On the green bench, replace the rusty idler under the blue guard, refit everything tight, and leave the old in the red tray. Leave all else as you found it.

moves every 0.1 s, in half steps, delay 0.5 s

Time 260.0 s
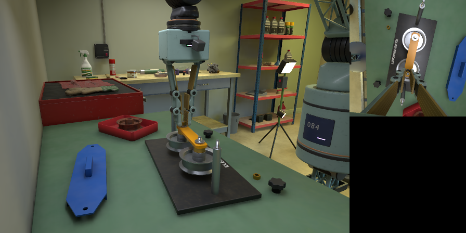C516 R506549415500600500404500473015e580379450

R499498497500506500500
R499500497500534500500
R499500497499566502500
R499500497500582500500
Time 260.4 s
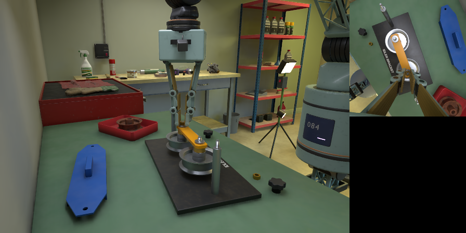C516 R506549415500600500403500522015e579379450

R499500497500584500511
R499500497499564502500
R501500498499532502500
hold
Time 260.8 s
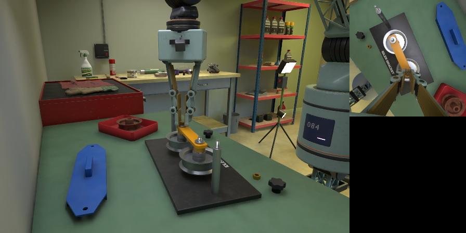C516 R506549415500600500406500533015e579379450

hold
R500500500500478500500
R500500500500446500500
R500500500500424500500
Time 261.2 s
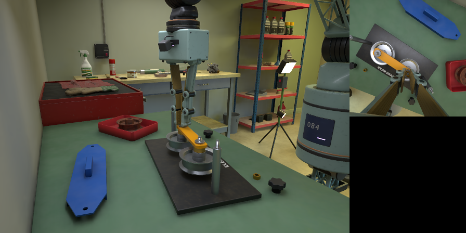C516 R506549415500600500437500577017e579379451

R500500500500416500500
R500500500500416500500
R500500500500416500500
R499500502500418500500
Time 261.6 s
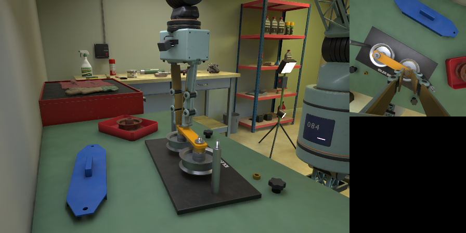C516 R506549414500600500435500576026e580379450

R500500500500418500500
R500500500500416500500
R500500500500416500500
R500500500500418500500
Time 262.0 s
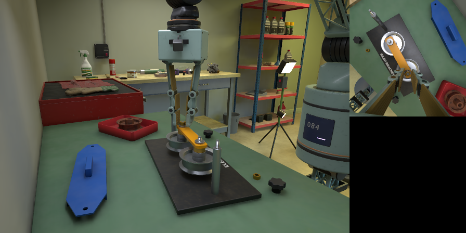C516 R506549414500600500404500529026e580379451

R500500500500418500500
R500500500500418500500
R500500500500420500500
R500500500500444500500
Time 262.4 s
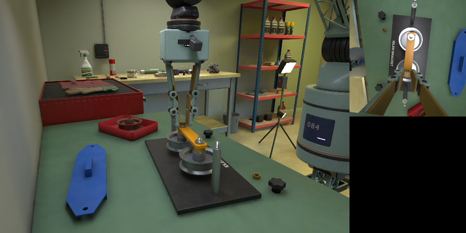C516 R506549414500600500405500469026e580379451

R500500500502476501500
hold
R500500500500502500474
hold
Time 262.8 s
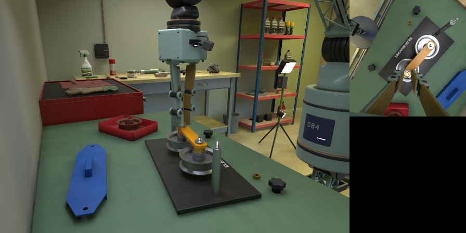C516 R506549414500600500434500425026e580379451

hold
R501500498500500500500
hold
hold
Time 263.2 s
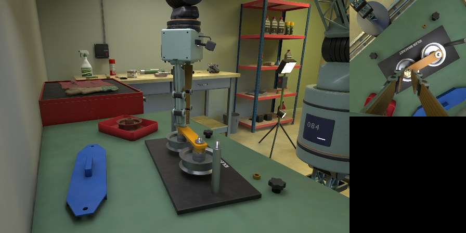C516 R506549414500600500462500408026e580379450

R499498497500502500500
R499498497500528500500
R499498497500560500500
R499498497500564500500
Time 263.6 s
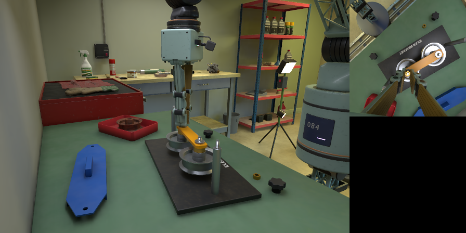C516 R506549415500600500461500408016e580379451

R499498497500536500500
R499498497500512500500
hold
hold
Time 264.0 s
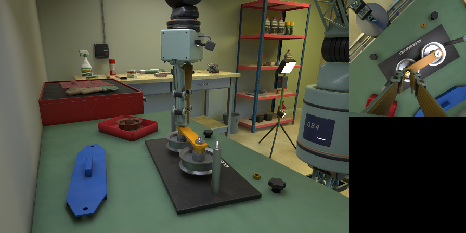C516 R506549415500600500455500411015e580379451

R499498497500534500500
R499498497500568500500
R499498497499582502500
R499500497499584502500
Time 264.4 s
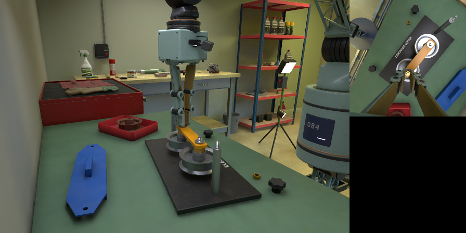C516 R506549415500600500431500428015e580379450

R499498497499584502500
R499498497499584502500
R499498497499576502500
R499498497499548502500
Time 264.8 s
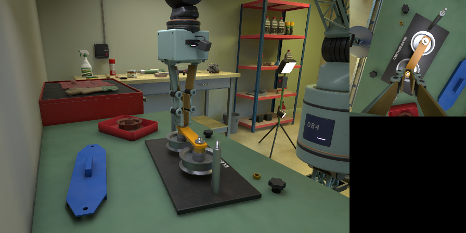C516 R506549415500600501420501440015e579379450

hold
R499498497499504502500
hold
R499498497500508500500
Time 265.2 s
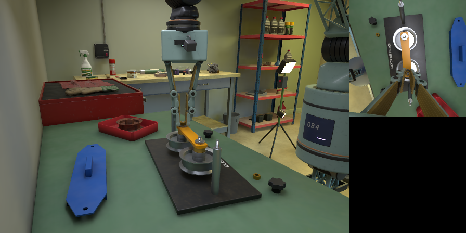C516 R506549415500600501400500503015e579380450

R499498497500538500500
R499498497499568502500
R499498497499584502500
R499498497499586502511
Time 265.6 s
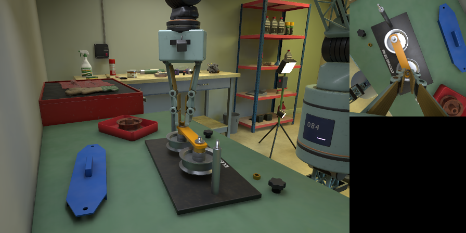C516 R506549415500600500403500524015e579379450

R499498497499562502500
R499498497499528502500
hold
hold
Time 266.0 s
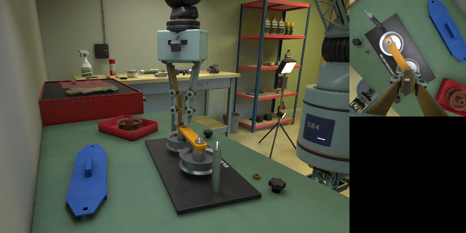C516 R506549415500600500412500547015e579380450

R500502500500476500500
R500500500500444500500
R500500500500422500500
R500500500500416500500
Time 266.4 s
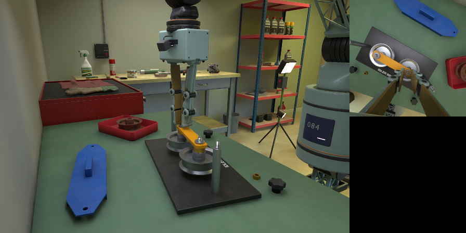C516 R506549414500600500439500579026e580379451

R500500500500416500500
R500500500500416500500
R502500501500416500500
R500500500500418500500
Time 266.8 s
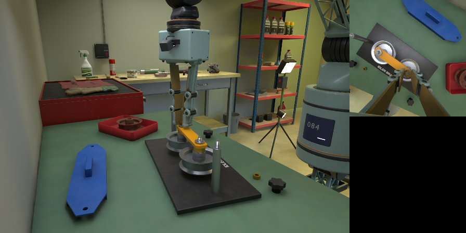C516 R506549414500600500426500567026e580379451

R500500500500418500500
R500500500500418500500
R500500500500416500500
R500500500500416500500
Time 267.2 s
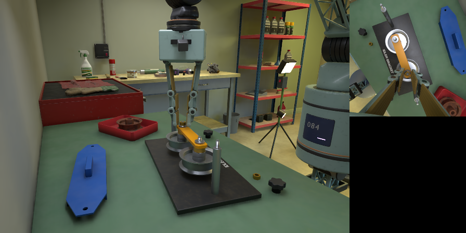C516 R506549414500600500402500520026e580379451

R500500500500418500500
R500500500502422501500
R500500500502448501500
R500500500500480500500
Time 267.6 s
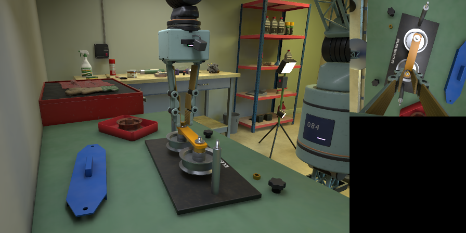C516 R506549414500600500408500460026e580379451

hold
R500500500500500500474
hold
R500500500
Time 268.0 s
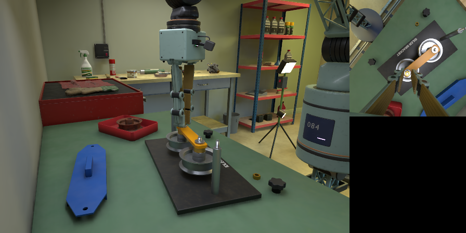C516 R506549414500600500453500412026e580379451

hold
hold
hold
R499500497500506500500
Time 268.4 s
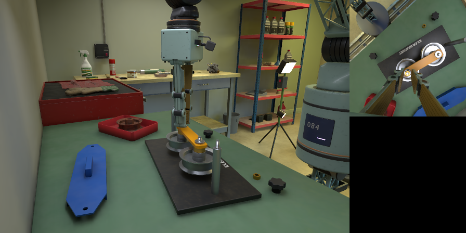C516 R506549414500600500461500408026e580379451

R499500497500532500500
R498500499500564500500
R498500499500564500500
R498500499500536500500
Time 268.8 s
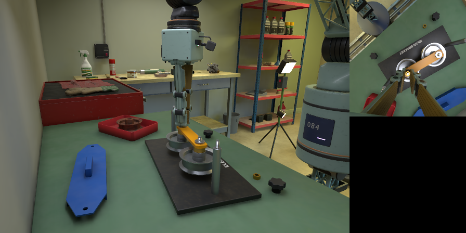C516 R507549415500600500462500408015e580379451

hold
hold
R499500497500530500500
R499500497500560500500
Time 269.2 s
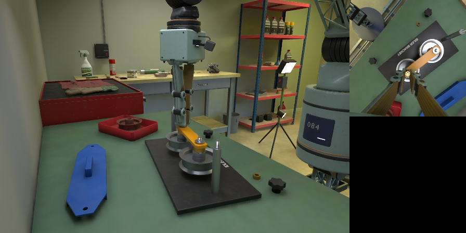C516 R507549415500600500443500418015e580379450

R499500497500574500500
R498500499499570502500
R498500499499546502500
hold
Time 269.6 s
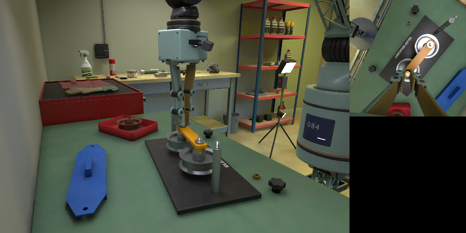C516 R507549415500600500431500427015e580379450

hold
hold
R499500497500532500500
R499500497500560500500
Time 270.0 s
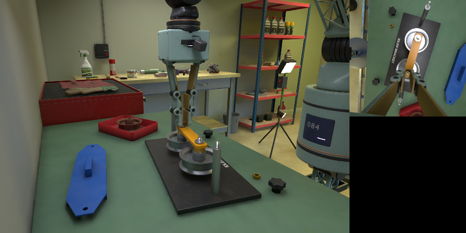C516 R506549415500600500407500464015e579379450

R498500499499574502500
R498500499499570502500
R498500499499548502500
hold
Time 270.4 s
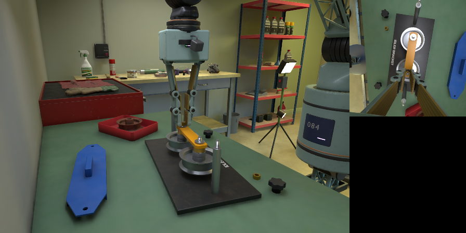C516 R506549415500600500404500471015e579379450

hold
hold
R499500497500506500510
hold
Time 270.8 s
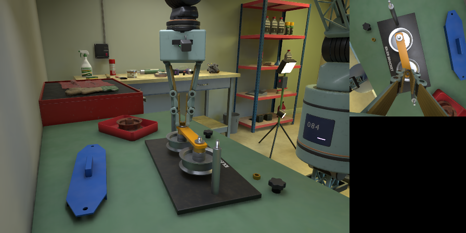C516 R506549415500600500401500514015e579380450

hold
hold
R502492501
R502482501
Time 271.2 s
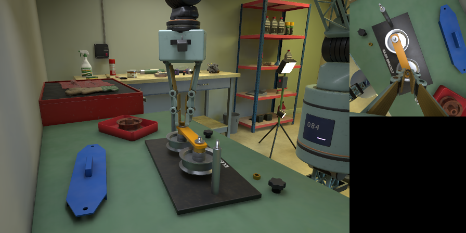C516 R506549415500600500402500522015e579379451

R505470498500490500503
R513462490500474500500
R531464478500452500500
R552474463500434500500
